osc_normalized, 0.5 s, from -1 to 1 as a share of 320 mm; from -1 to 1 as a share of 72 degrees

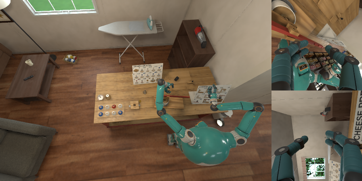R 532 -81 1269, 99 -15 1, 0 -2 -100, 43, tips 0 -31 146, 12 29 147, -12 29 147. L 521 342 1204, 6 -65 -76, 64 -56 53, 41, tips 0 30 145, 12 -29 147, -12 -29 147. Base. Camera -40 740 2351, 42 0 -91, 3 -100 1

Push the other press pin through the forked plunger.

[0.000, 0.000, 0.000, 0.000, 0.000, 0.000, 0.32, 0.000, 0.000, 0.000, 0.000, 0.000, 0.000, 0.000, 0.000, 0.000, 0.000, 0.000, 0.000, 0.000, 0.000, 0.000, 0.35, 0.000, 0.000, 0.000, 0.000, 0.000, 0.000, 0.000, 0.000, 0.000, 0.188, -0.264, -0.085]
